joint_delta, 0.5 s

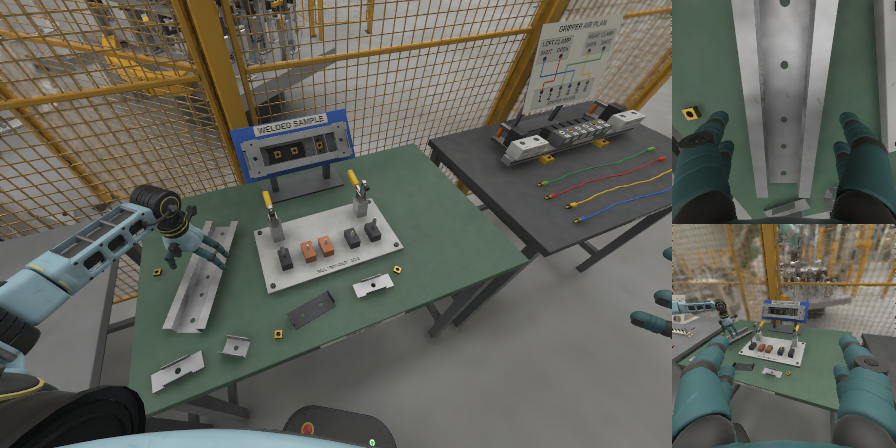R joints -27 27 70 135 -58 85 -129, 318 -331 1251, 66 72 -21, 73 -68 -3, 112, tips 19 -66 131, 19 66 131, -19 66 131, -19 -66 131. L joints 19 60 -28 87 -118 83 -71, 442 435 893, 0 0 -100, 15 -99 0, 112, tips 19 66 131, 19 -66 131, -19 -66 131, -19 66 131. Torso joints 811. Base. Camera 127 12 1506, 63 10 -77, 15 -99 0

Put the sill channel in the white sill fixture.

R500501500500500500500500 L497470487458477470483500i500500500m500500500r500500500 B500500500
